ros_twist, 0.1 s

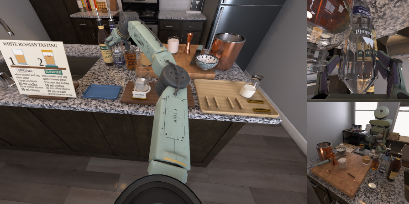R 1002 307 151, 57 57 -60, -71 71 0, 98. Base. Head 5 45. Camera 237 7 428, 71 6 -71, 9 -100 0

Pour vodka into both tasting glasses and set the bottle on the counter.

twist: {linear: {x: -0.004, y: 0.000, z: -0.001}, angular: {x: 0.00, y: 0.00, z: 0.00}}
gripper: {position: 0.066}
cmd_vel: {linear: {x: 0.000, y: 0.000}, angular: {z: 0.00}}
head: {pan: 0.00, tilt: 0.00}
